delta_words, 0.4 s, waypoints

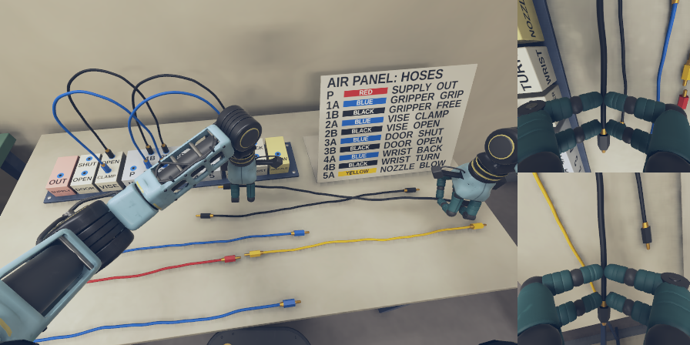R 466 567 309, 0 100 1, 20 0 98, 0, tips 19 -8 109, 19 8 109, -19 10 109, -19 -10 109. L -39 568 352, 0 100 0, 2 0 -100, 0, tips 19 8 109, 19 -9 109, -19 -10 109, -19 10 109. Base. Head 0 54. Camera 643, 0 81 58, 100 0 0

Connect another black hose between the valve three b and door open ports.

R right 1 down 1t500504497i500494496m500494496r500506496 L right 1 close 1t500496497i500505497m500505497r500495497 B500511505
